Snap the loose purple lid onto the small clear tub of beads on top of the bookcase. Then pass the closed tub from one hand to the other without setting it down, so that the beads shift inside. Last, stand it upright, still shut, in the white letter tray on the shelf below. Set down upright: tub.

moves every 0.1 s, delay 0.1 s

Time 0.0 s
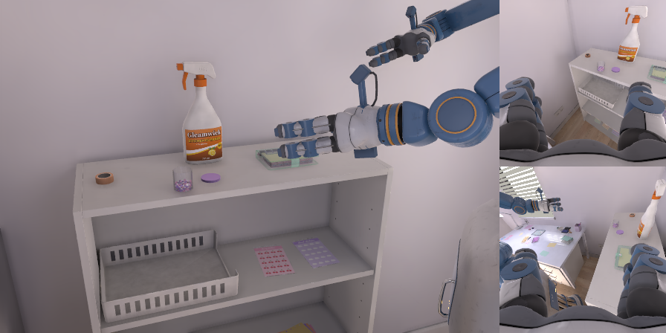C523 R592539535430525433437523574115t500428616i515570617m485570617e676500515 L521555418418523552555506583115t500572616i515429617m485429617e628500372

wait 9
R498501499
R488505494501502500500t500505500i500494500m500494500
R475510489502504499500t500511500i500488500m500488500
R464514485503505499500t500511500i500489500m500489500
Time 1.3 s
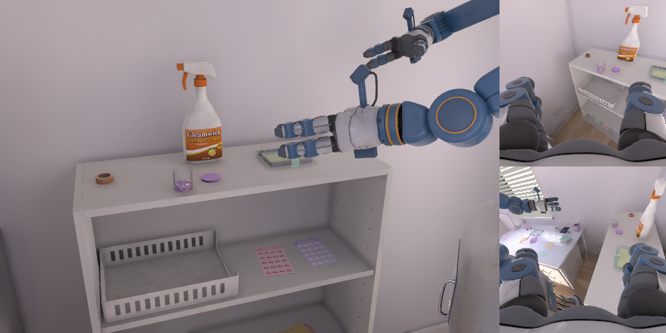C523 R586541533428526436440523577110t500433617i515565618m485565618e675500516 L521555418418523552555506583115t500572616i515429617m485429617e628500372

R457516482503506499500t500510499i500490499m500490499
R455517481504507499500t500510499i500490499m500490499
R455518480504508499500t500511500i500489500m500489500
R455518480504508499500t500511500i500488500m500488500
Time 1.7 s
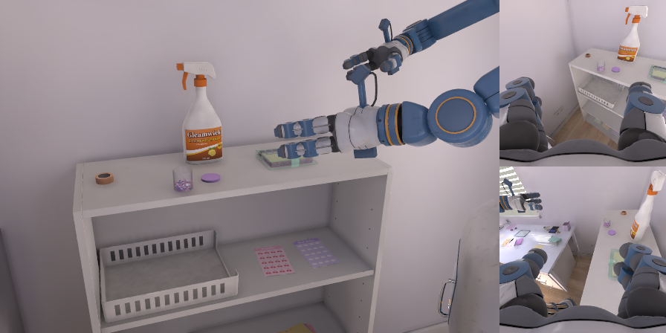C523 R566549525423530444448519583085t500445616i515553617m485553617e669501519 L521555418418523552555506583115t500572616i515429617m485429617e628500372

R455518480504507499500t500512500i500488500m500488500
R454518481503507499500t500501500i500499500m500499500
R454518481503508499500t500508499i500494499m500494499
R455518481504508499500t500503500i500496500m500496500
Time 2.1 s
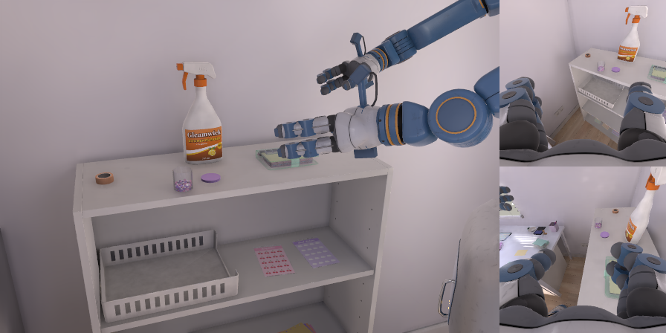C523 R546557517418535454457516589069t500453616i515545617m485545617e657503522 L521555418418524552555506583115t500572616i515429617m485429617e628500372

R455517481504507499500t500505500
R454517480504507499500t500505500i500495500m500495500
R454518480504507499500t500511498i500491499m500491499
R454518481503508499500t500501500i500499500m500499500
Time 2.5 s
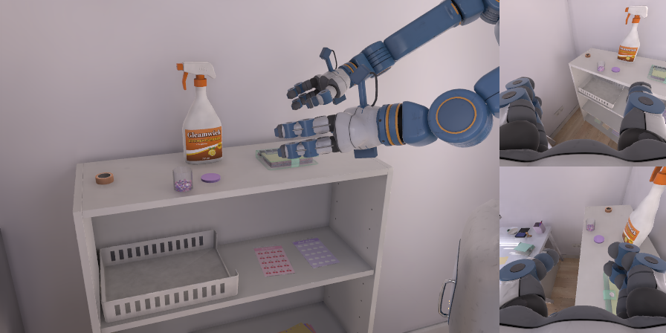C523 R526566508415539465467511594056t500460616i515539617m485539617e640508524 L521555418418523552555506583115t500572616i515429617m485429617e628500372

R454517481503508499500t500498500i500502500m500502500
R455517481504507499500
R455517481504507499500
R454517481504507499500
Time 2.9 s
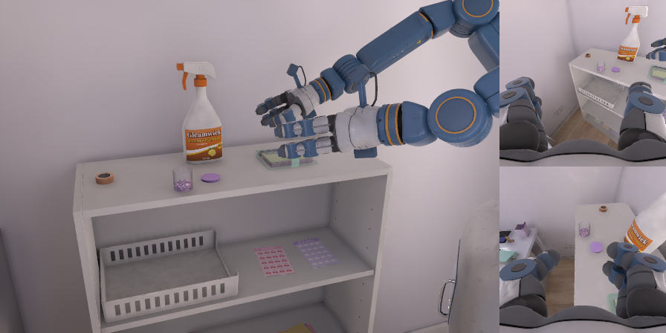C523 R506574500413542476477507597059t500459616i515540617m485540617e622516518 L521555419418523552555506583115t500572616i515429617m485429617e628500372

R453517481504507499500
R453517481504508499500
R455516482504508500500
R464512484503506500500
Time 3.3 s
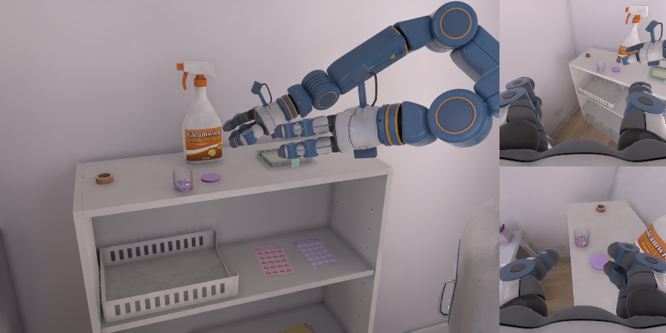C523 R488581492412545487487503599060t500458616i515540617m485540617e608522505 L521555418418524552555506583115t500572616i515429617m485429617e628500372

R475508488502504500500
R487503496
R496500499
hold
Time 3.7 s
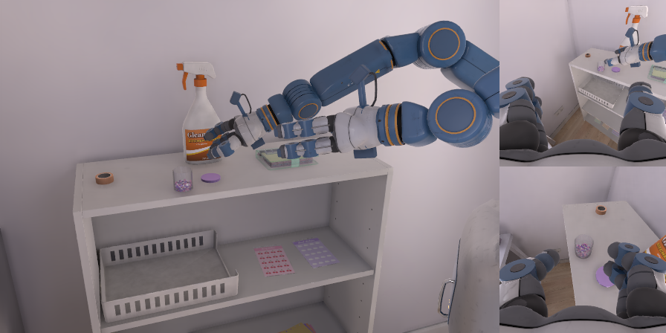C523 R478584489411546492491500600060t500458616i515541617m485541617e598531496 L521555418418524552555506583115t500572616i515429617m485429617e628500372

hold
hold
hold
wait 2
R491508499500503500500
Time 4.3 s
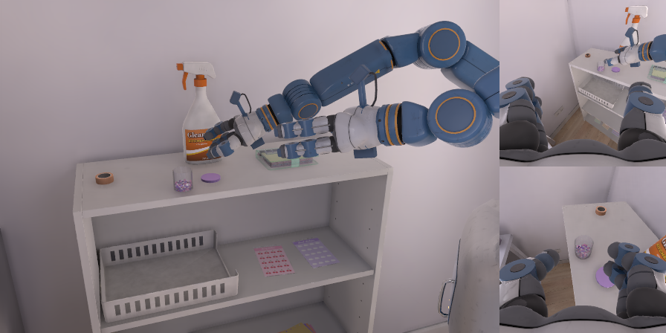C523 R478584488411546492491500600060t500458616i515541617m485541617e598531496 L521555418418523552555506583115t500572616i515429617m485429617e628500372

R482517498500505501500
R476525497500506501500
R472527497500506501500
R474525498
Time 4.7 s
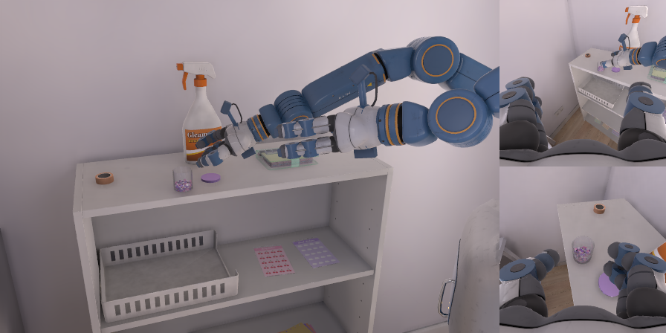C523 R471591488411545498497500600060t500458616i515541617m485541617e592539489 L521555418418524552555506583115t500572616i515429617m485429617e628500372

R479521500500502501500
R484516501
R488512500
R494506501
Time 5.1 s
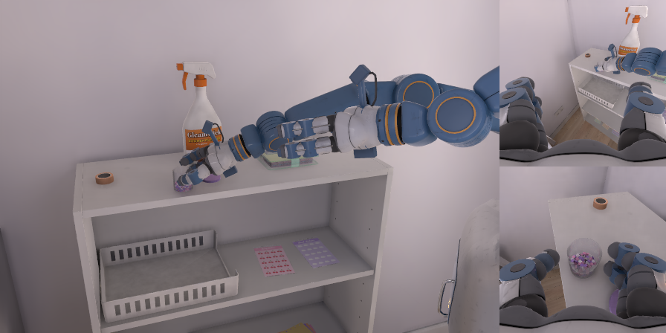C523 R462601487410544501501500600060t500458616i515541617m485541617e586559489 L521555418418524552555506583115t500572616i515429617m485429617e628500372

R499501501500500500500
hold
hold
hold
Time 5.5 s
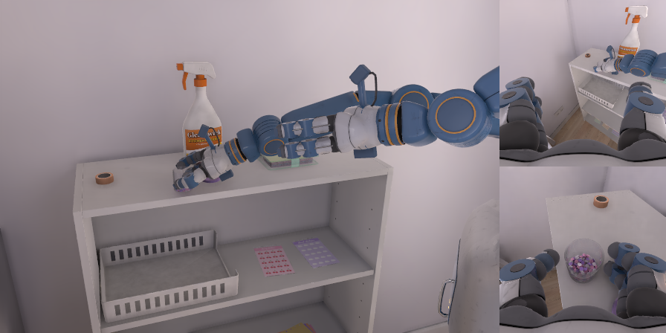C523 R460602487410544501501500600060t500458616i515541617m485541617e585563490 L521555418418523552555506583115t500572616i515429617m485429617e628500372

hold
R500499500t500505500i500495500m500495500
hold
R500499500t500505500
Rt500505500i500495500m500495500
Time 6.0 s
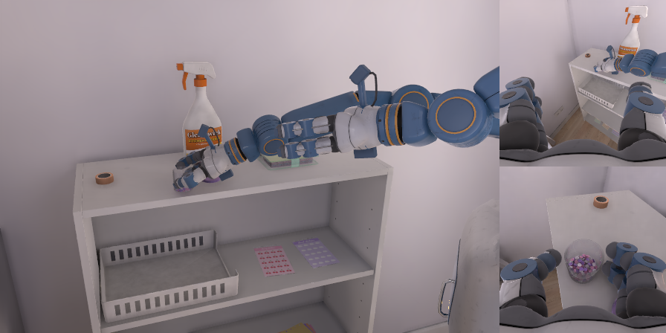C523 R460602487410544501501500600052t500462616i515537617m485537617e585564490 L521555418418523552555506583115t500572616i515429617m485429617e628500372

Rt500505500i500495500m500495500
Rt500505500i500495500m500495500
Rt500505500i500495500m500495500
Rt500505500i500495500m500495500
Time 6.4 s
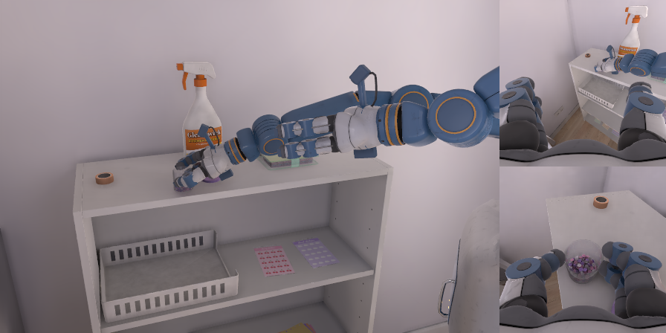C523 R460602487410544501501500600043t500467616i515533617m485533617e585564490 L521555418418523552555506583115t500572616i515429617m485429617e628500372

Rt500499500i500495500m501500500
Rt500501500i500499500m500499500
Rt500504498i500498499m500497499
R501498500t500508497i500497498m500495498
R504489501t500508497i500495498m500494498
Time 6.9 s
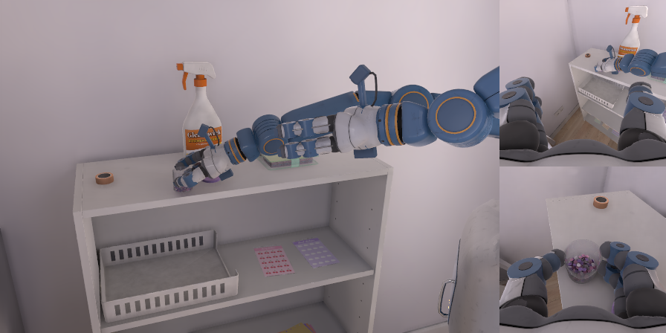C523 R460602487410544501501500600040t500468616i515530617m485531617e585564490 L521555418418523552555506583115t500572616i515429617m485429617e628500372

R507479502500499500500
R514481504500498500500
R521489506500497500500
R524493508500497500500
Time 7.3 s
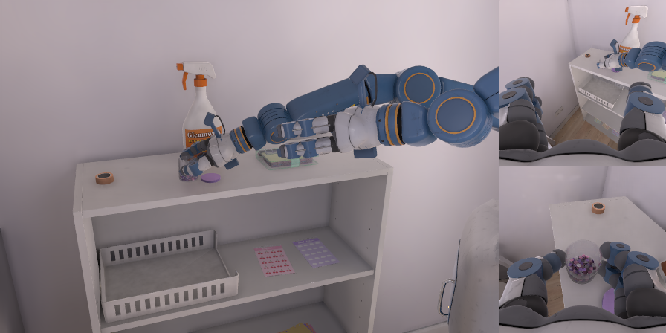C523 R464595489410544499499500600039t500469615i515530617m485531617e587554492 L521555418418523552555506583115t500572616i515429617m485429617e628500372

R526494509500497500500
R535495512500495499500e520461506
R546496516500494499500e525458513
R551496518500494500500e528461516
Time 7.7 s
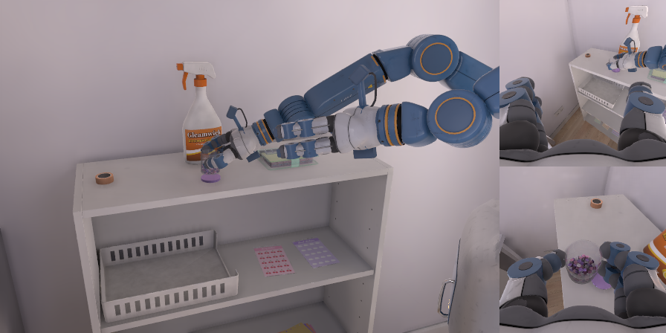C523 R478593494411544493493500600039t500469615i515530617m485531617e594536492 L521555418418523553555506583115t500572616i515429617m485429617e628500372

R551497517500494500500e529467520
R550498516500493500500
R549498517500493499500
R549497517501493499500
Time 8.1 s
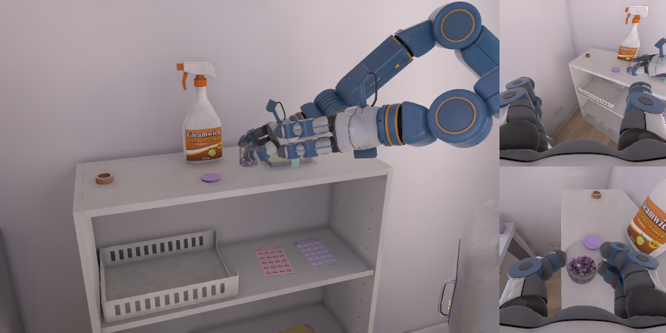C523 R504592502412544484483501598039t500469615i515530617m485531617e611518503 L521555418418523553555506583115t500572616i515429617m485429617e628500372

R550497517501493500500
R550497517500493500500
R549497517500493499500
R549498517500492499500
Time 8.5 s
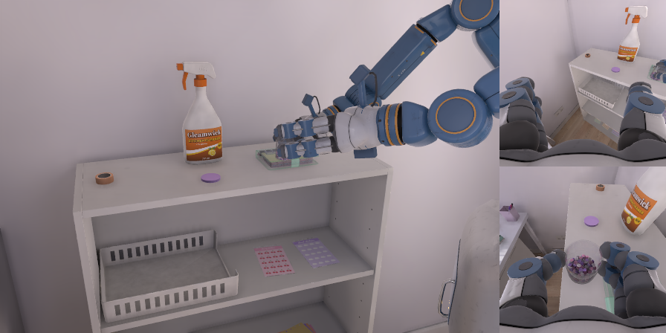C523 R526590510414544476473500596039t500469615i515530617m485531617e625510512 L521555418418523553555506583115t500572616i515429617m485429617e628500372

R549498517500492500500
R549497517500493500500
R548498517501493500500
R544505516501494500500
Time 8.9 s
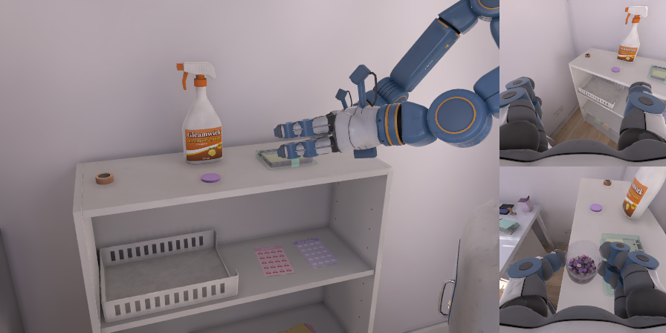C523 R546589516416544468465501594039t500469615i515530617m485531617e636506517 L521555418418523553555506583115t500572616i515429617m485429617e628500372

R536513513500495500500
R521522509500496499500
R507526504
R501523501501499500500
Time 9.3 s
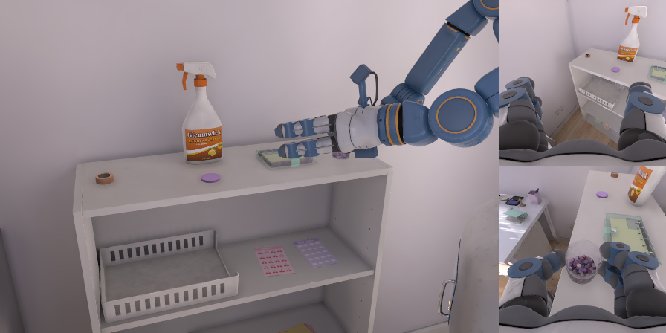C523 R559597521419544463459501591039t500469615i515530617m485531617e640508523 L521555418418523552555506583115t500572616i515429617m485429617e628500372

R500516500
R501508500
hold
hold
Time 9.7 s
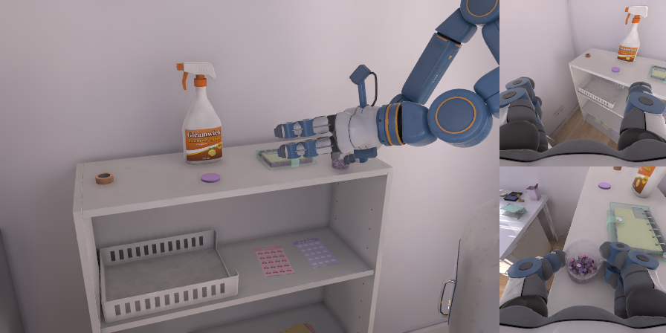C523 R559602521419544463458500591039t500469615i515530617m485531617e637510524 L521555418418523552555506583115t500572616i515429617m485429617e628500372

hold
Rt500503499i500498499m500497499 L495505512499501498500t500495500i500506500m500506500
R500499500t500500499i500499500m500499500 L489510525498503495500t500489500i500511500m500511500
R499499500t500499500i500501500m500501500 L484515536498504493500t500488500i500512500m500512500
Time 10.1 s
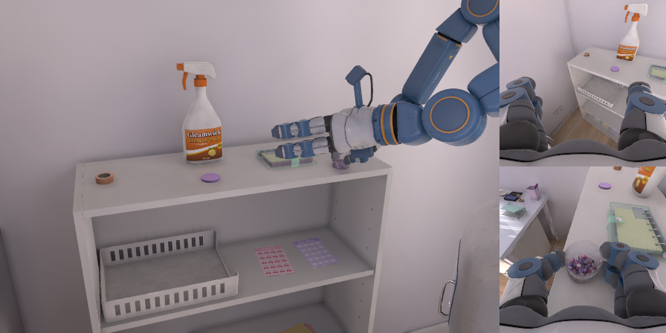C523 R559602521419544463458500591040t500468615i515530617m485531617e637510524 L519557424420527554557505582110t500568617i515435618m485435618e623500374

Rt500498500i500502500m500502500 L482517541498504492500t500489499i500510499m500510499
Rt500498500i500503500m500503500 L481518543497504492500t500490499i500511499m500511499
R502498501t500497500i500503500m500503500 L481518543497504492500t500489500i500511500m500511500
R511493505t500492500i500508500m500507500 L482518543497504492500t500488498i500512498m500512498
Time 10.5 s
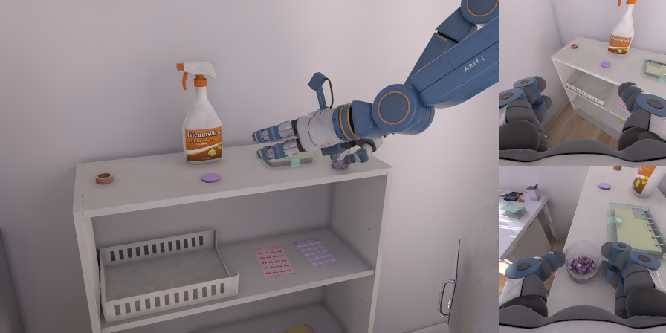C523 R559602521419544463458500591044t500466615i515532617m485533617e637510524 L512564440427538557562502579088t500556616i515446617m485446617e610499380

R521487510m500507500 L482518543497504492500t500488496i500512496m500512496
R531484516i500506500 L482518543497504493500t500488494i500512494m500512494
R538485520i500504500 L482518543498504493500t500493498i500503500m500503500
R538493523499500501500t500498501 L482517541498504492500t500492499i500506499m500506499
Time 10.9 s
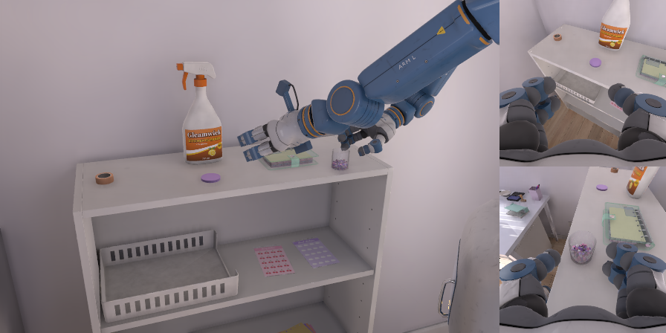C523 R569596526418544463459500591057t500459615i515539617m485539617e646507524 L503573460436549559567497574060t500542612i515459613m485459613e594502392

R536502523 L483517539497504492500t500497497i500504497m500504497
R527505518 L485515532497503494500t500497499i500503499m500503499
R516503511 L487510524499502496500t500502499i500499499m500499499e465529487
R511502507 L490507520499502496500t500501500i500499500m500499500e469529488
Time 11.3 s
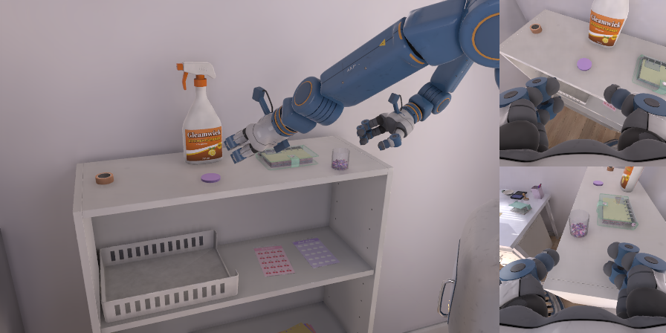C523 R583596535418543463459500591060t500458616i515540617m485540617e654506526 L497580476445558560570493571052t500538610i515463612m485463612e577511396

R510501506 L490506520499502496500t500495498i500504498m500504498e473527497
R506501505 L488511530499504495500t500498498i500503498m500503498
L483515539498504494500t500497498i500503499m500503499
L481518543497504492500t500501499i500500499m500500499
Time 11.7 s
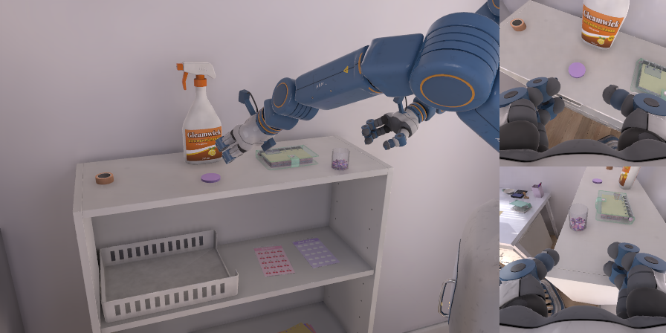C523 R587597537418543463459500591060t500458616i515540617m485540617e655506527 L490586490453564561572488568049t500536609i515465611m485465611e559530397

R500500499 L482518543497505492500
L486515536498504494500
L490510527499502496500
L494504515500501498500
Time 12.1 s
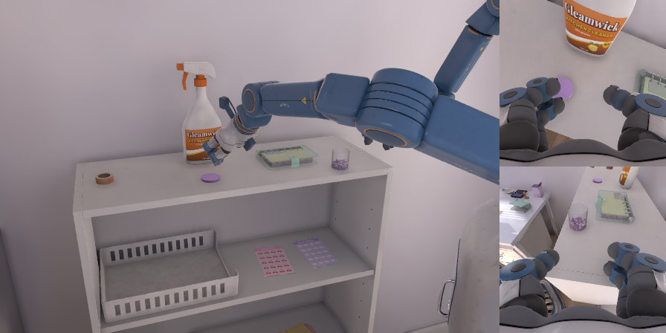C523 R586597537418543463459500591060t500458616i515540617m485540617e655506527 L483593506464571561575483564050t500537608i515464610m485464610e550546412

hold
L500500499500500500500
hold
hold
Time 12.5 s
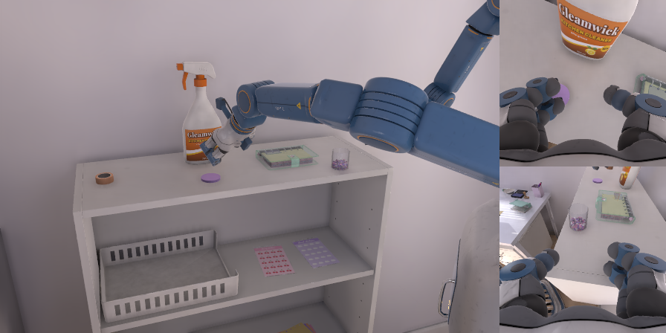C523 R586597537418543463458500591060t500458616i515540617m485540617e655506527 L483593507465571561575482564050t500537608i515464610m485464610e550547414

L495507502
L490515503
L490519504500499500500
L492518503
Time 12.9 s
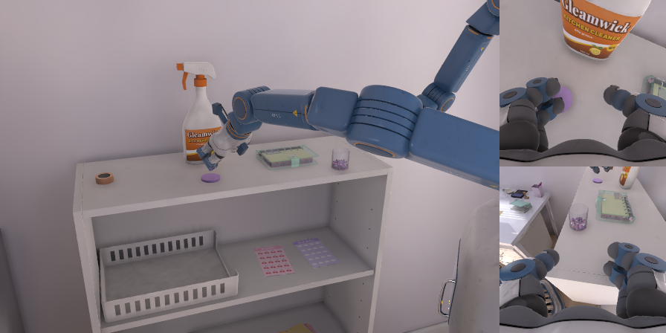C523 R586597537418543463458500591060t500458616i515540617m485540617e655506527 L480598508464571561575482564050t500537608i515464610m485464610e549551416

L496514502
L499509500
L500504500
hold
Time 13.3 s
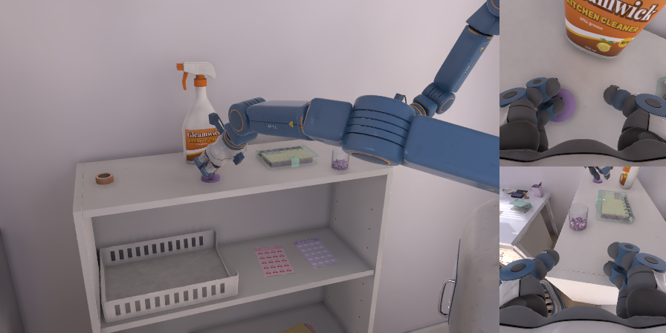C523 R586597537418543463458500591060t500458616i515540617m485540617e655506527 L478603509464571561574483564050t500537608i515464610m486465610e548555418

L501501500
hold
Lm498499500
L501501500
L507501500499502500500e499502495
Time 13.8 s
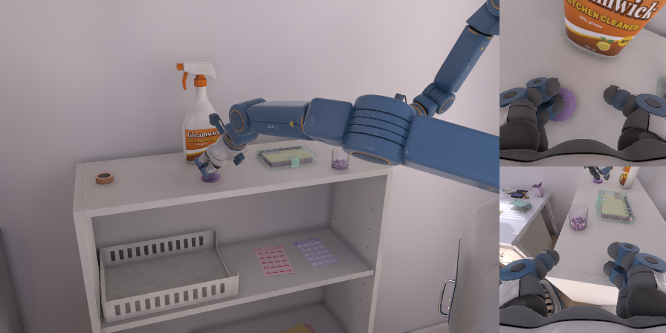C523 R586597537418543463458500591060t500458616i515540617m485540617e655506527 L478603509464571561574483565050t500537608i515464610m486465610e548555418

L515501501499505499500m497499501e499500492
L522501501499508498500
L528501501498509498500
L533502503498510498500m496499501
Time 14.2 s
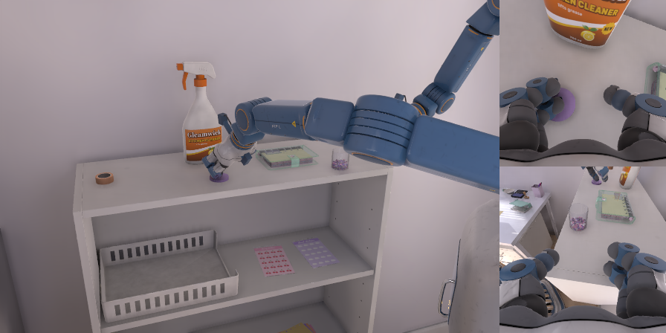C523 R586597537418543462458500591060t500458616i515540617m485540617e655506527 L487603509471573562580483557050t500537608i515464610m486464610e548553414

L536502503498511498500
L537502503497512497500
L537502503497512497500
L537502503497512498500m495500501e500499492
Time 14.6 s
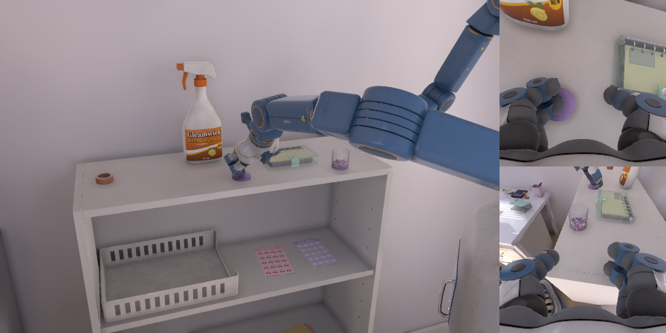C523 R586597537418543462458500591060t500458616i515540617m485540617e655506527 L502603511483576563589483543050t500537608i515464610m486464610e549549410

L537502502497512498500
L537502502497512498500
L537503502497512498500
L535503503497511498500
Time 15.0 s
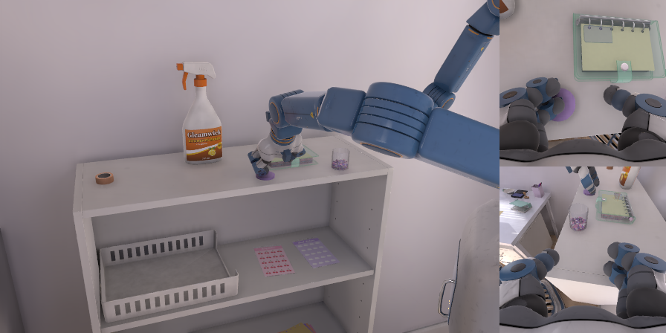C523 R586597537418543462458500591060t500458616i515540617m485540617e655506527 L518603511495579561595484528050t500537608i515464610m485465610e550547408

L531503502497510498500
L525503502498508498500
L519501501499506498500
L511491501499503498500e500500499
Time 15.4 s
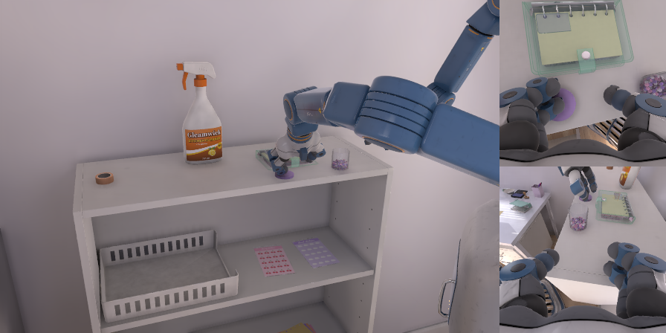C523 R586597537418543463458500591060t500458616i515540617m485540617e655506527 L529603512503581559597484517050t500537608i515464610m485465610e550545408

L503481499498501499500m496499500
L496482495494499500500m501500500
L494490492489498501500m503500499
L492496491486497502500
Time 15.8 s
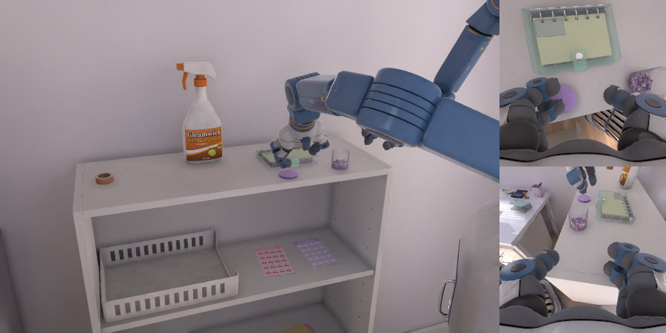C523 R586597537418543463458500591060t500458616i515540617m485540617e655506527 L528597510503585553597485519050t500537608i515464610m482464611e551543409

L492498490486497502500
L492498490486497502500m501500500
L492498490486497503500
L493498492489498502500
